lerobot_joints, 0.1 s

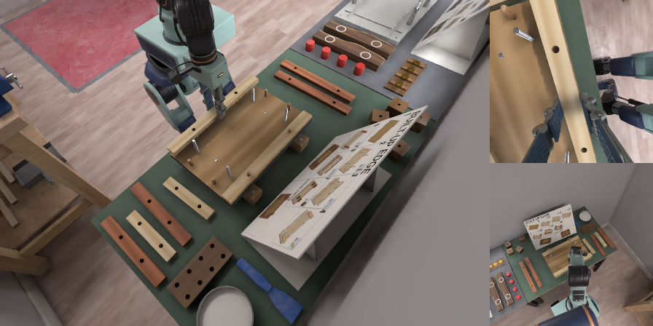R joints 3 9 -26 138 7 34 54, 302 -148 103, 0 -1 -100, -100 -1 0, 31. Torso joints 389. Base. Camera 734 -465 706, -35 34 -87, 75 66 -5
{"j1.pos": 3.5, "j2.pos": 9.0, "j3.pos": -26.3, "j4.pos": 138.0, "j5.pos": 6.9, "j6.pos": 33.7, "j7.pos": 54.4, "grip.pos": 22, "t1.pos": 388.6, "forward.pos": 0.0, "left.pos": 0.0, "turn_left.pos": 0.0}

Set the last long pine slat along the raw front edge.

{"j1.pos": 3.6, "j2.pos": 9.4, "j3.pos": -26.2, "j4.pos": 138.1, "j5.pos": 7.2, "j6.pos": 33.4, "j7.pos": 54.1, "grip.pos": 0, "t1.pos": 388.6, "forward.pos": 0.0, "left.pos": -0.3, "turn_left.pos": 0.0}
